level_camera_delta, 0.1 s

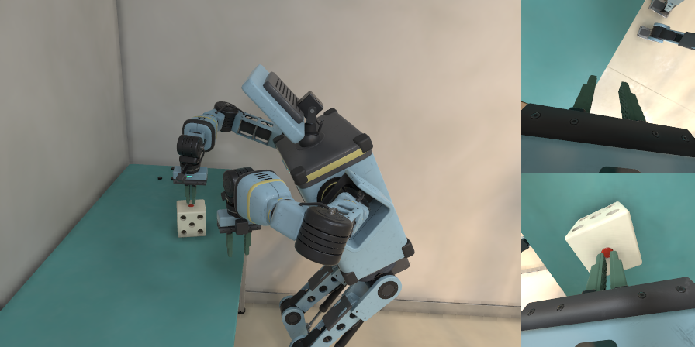R -214 661 1308, -2 99 10, -100 -2 -3, 8. L -32 641 970, 1 100 0, 97 -1 25, 36. Base. Camera 786, 2 39 92, 100 -5 0

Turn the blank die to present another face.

R501492493516492501540 L500500499 B500500500
